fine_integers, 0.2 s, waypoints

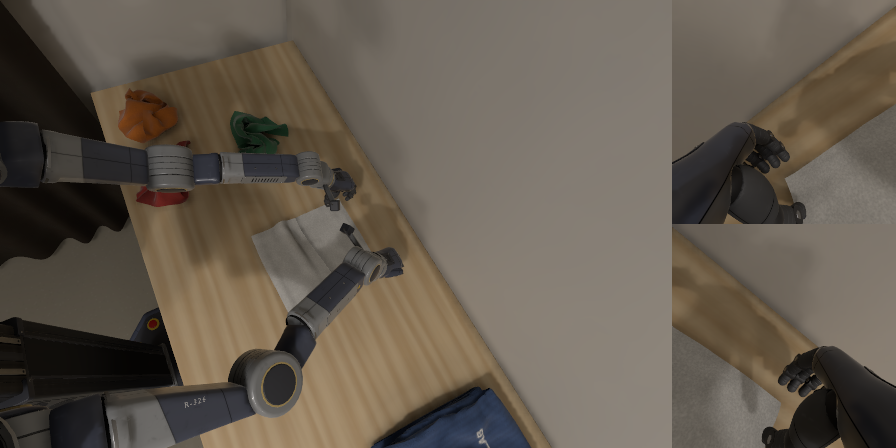R 696 -117 49, -6 0 -100, 100 2 -6, 50, tips 15 14 124, 21 79 125, 4 79 126, -12 80 122, -28 82 110. L 695 122 45, -7 -1 -100, -100 -2 7, 50, tips 15 -15 124, 21 -79 125, 4 -80 125, -13 -80 122, -28 -82 109. Base. Camera 388 -263 950, 27 32 -91, 88 -46 10
69560,-11674,4880,-21711,-22128,656,5007,1476,1412,12439,2132,7939,12525,446,7899,12559,-1240,8024,12167,-2780,8165,10963,69486,12185,4523,22070,-21619,-654,4976,1508,-1459,12433,2087,-7915,12544,407,-7954,12538,-1254,-7963,12202,-2787,-8198,10946,0,0,0

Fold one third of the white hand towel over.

69655,-11682,4618,-21715,-22119,661,5036,1492,1388,12454,2129,7918,12535,441,7934,12557,-1244,8023,12162,-2775,8149,10965,69480,12184,4320,22072,-21615,-665,5002,1520,-1439,12434,2084,-7933,12545,407,-7958,12461,-1257,-7945,12199,-2776,-8242,10924,-3,2,-1
